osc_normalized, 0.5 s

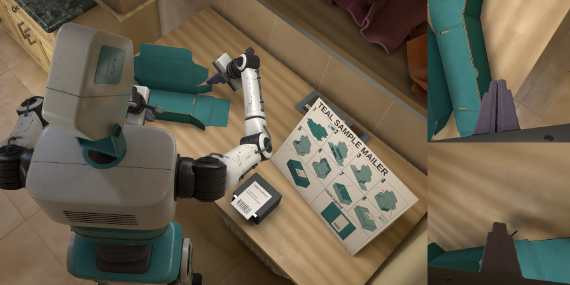R 625 -220 52, 30 49 -82, -49 -66 -57, 0. L 423 -20 89, 32 -14 -94, -94 11 -33, 1. Base. Camera -417 -262 1430, 49 1 -87, 6 -100 2

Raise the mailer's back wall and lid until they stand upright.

[0.000, 0.000, 0.000, 0.000, 0.000, 0.000, 1.00, 0.223, -0.182, 0.022, -0.145, 0.452, 0.012, 0.44, 0.000, 0.000, 0.000]
